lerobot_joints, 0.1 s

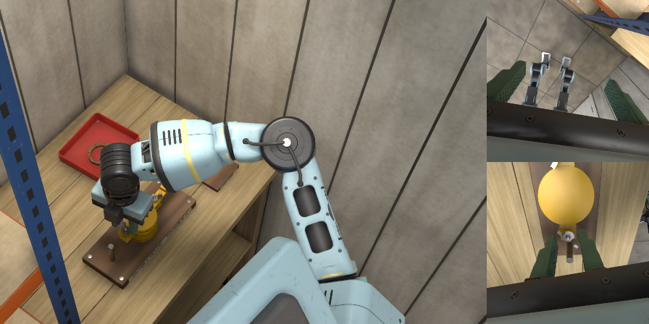R joints -12 127 31 91 117 -73 122, 526 -433 944, 1 0 -100, -98 20 -1, 30. L joints 146 6 -86 88 -65 97 -96, 431 -40 1075, 0 0 -100, 0 -100 0, 110. Torso joints 357. Base. Camera 238 244 2231, 5 -57 -82, -97 -21 8
{"right_j1.pos": -11.8, "right_j2.pos": 127.0, "right_j3.pos": 30.8, "right_j4.pos": 91.4, "right_j5.pos": 116.9, "right_j6.pos": -73.1, "right_j7.pos": 121.6, "right_grip.pos": 28, "left_j1.pos": 146.3, "left_j2.pos": 6.5, "left_j3.pos": -86.5, "left_j4.pos": 88.5, "left_j5.pos": -64.5, "left_j6.pos": 96.6, "left_j7.pos": -95.7, "left_grip.pos": 100, "t1.pos": 357.1, "forward.pos": 0.0, "left.pos": 0.0, "turn_left.pos": 0.0}

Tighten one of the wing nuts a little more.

{"right_j1.pos": -10.3, "right_j2.pos": 125.1, "right_j3.pos": 32.2, "right_j4.pos": 90.7, "right_j5.pos": 116.2, "right_j6.pos": -76.6, "right_j7.pos": 107.5, "right_grip.pos": 28, "left_j1.pos": 146.3, "left_j2.pos": 6.4, "left_j3.pos": -86.5, "left_j4.pos": 88.4, "left_j5.pos": -64.5, "left_j6.pos": 96.6, "left_j7.pos": -95.7, "left_grip.pos": 100, "t1.pos": 357.1, "forward.pos": 0.0, "left.pos": 0.1, "turn_left.pos": 0.0}
